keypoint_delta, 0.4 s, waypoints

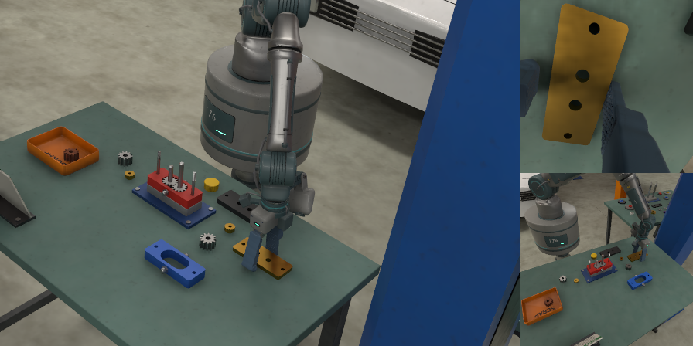R 168 1158 1385, 7 99 8, 63 -10 77, 68. Base. Camera 1170, 7 56 83, 99 -12 0

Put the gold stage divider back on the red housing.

R499500500515498517487502483 B500500500
